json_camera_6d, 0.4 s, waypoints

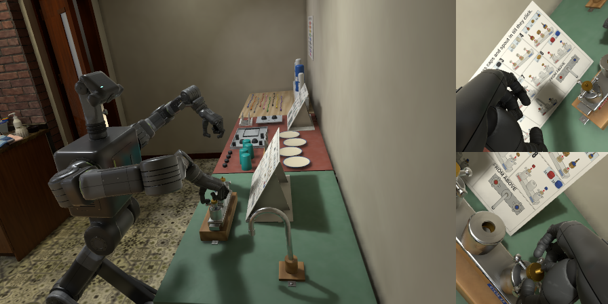R -49 195 1214, 11 93 36, 98 -16 12, 19, tips 17 23 106, 17 71 107, 6 43 74, -10 41 66, -21 39 60. L -61 -60 1420, 11 93 36, -87 -9 49, 19, tips 17 -23 107, 17 -71 108, 7 -43 74, -10 -40 66, -21 -39 60. Base. Camera 747, -11 -92 -36
{"right": {"position": [-0.049, 0.195, 1.214], "rotation": [-0.173, -0.342, 0.924, 0.979, -0.163, 0.123], "gripper": 0.019, "thumb": [0.017, 0.023, 0.106], "index": [0.017, 0.071, 0.107], "middle": [0.006, 0.043, 0.074], "ring": [-0.010, 0.041, 0.066], "little": [-0.021, 0.039, 0.060]}, "left": {"position": [-0.061, -0.060, 1.420], "rotation": [-0.484, 0.368, -0.794, -0.868, -0.086, 0.489], "gripper": 0.019, "thumb": [0.017, -0.023, 0.107], "index": [0.017, -0.071, 0.108], "middle": [0.007, -0.043, 0.074], "ring": [-0.010, -0.040, 0.066], "little": [-0.021, -0.039, 0.060]}, "base": [0.000, 0.000, 0.000]}

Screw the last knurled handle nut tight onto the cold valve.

{"right": {"position": [-0.050, 0.198, 1.207], "rotation": [-0.175, -0.342, 0.923, 0.979, -0.163, 0.125], "gripper": 0.019, "thumb": [0.017, 0.023, 0.106], "index": [0.017, 0.071, 0.107], "middle": [0.006, 0.044, 0.075], "ring": [-0.010, 0.041, 0.066], "little": [-0.021, 0.039, 0.060]}, "left": {"position": [-0.061, -0.060, 1.420], "rotation": [-0.484, 0.368, -0.794, -0.868, -0.085, 0.489], "gripper": 0.020, "thumb": [0.017, -0.023, 0.107], "index": [0.017, -0.071, 0.108], "middle": [0.007, -0.043, 0.074], "ring": [-0.010, -0.041, 0.066], "little": [-0.021, -0.039, 0.060]}, "base": [0.000, 0.000, 0.000]}
